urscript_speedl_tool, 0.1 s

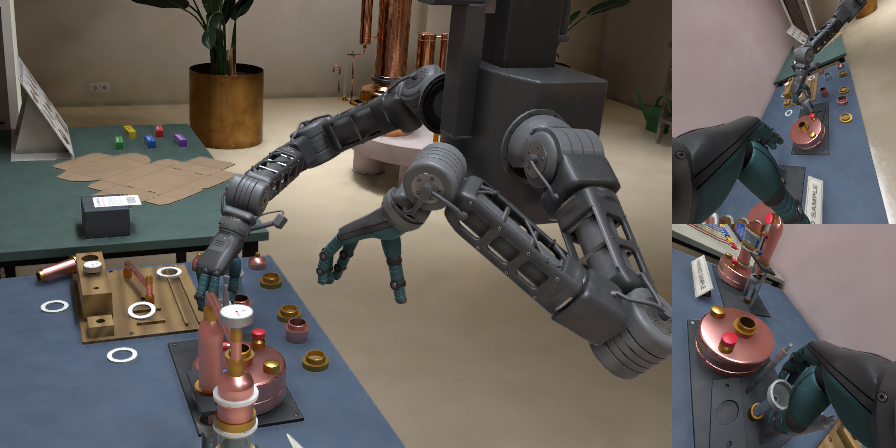R -190 738 1513, -1 100 0, -51 0 -86, 48, tips 15 16 124, 24 78 125, 6 78 125, -10 42 58. L 71 518 1149, 0 100 0, 82 0 -58, 96, tips 15 12 123, 21 -106 124, 4 -106 125, -13 -107 122. Base. Camera 851, 2 35 94, 100 -5 0

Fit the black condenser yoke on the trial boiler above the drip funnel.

speedl(in_tool([0.000, 0.000, 0.000, 0.00, 0.00, 0.00]), a=5) # right
rq_move(122) # right
set_thumb([0.000, 0.000, 0.000]) # right
set_index([0.000, 0.000, 0.000]) # right
set_middle([0.000, 0.000, 0.000]) # right
set_ring([-0.007, -0.010, 0.001]) # right
speedl(in_tool([0.000, 0.000, 0.000, 0.00, 0.00, 0.00]), a=5) # left
rq_move(0) # left
set_thumb([0.000, 0.000, 0.000]) # left
set_index([0.000, 0.000, 0.000]) # left
set_middle([0.000, 0.000, 0.000]) # left
set_ring([0.000, 0.000, 0.000]) # left
set_base([0.000, 0.000, 0.00])
